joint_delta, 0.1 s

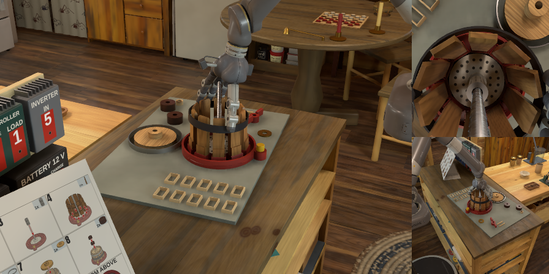R joints -32 37 -35 110 40 43 -1, 625 71 143, 19 14 -97, 68 -74 3, 152, tips 0 -99 173, 30 90 178, 0 95 176, -30 91 177. Torso joints 840. Base. Camera 78 1393 806, 36 -81 -46, -91 -41 1

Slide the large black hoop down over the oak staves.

R490509490486476524519500t500541512i500482506m500473509r500480507 B500500500
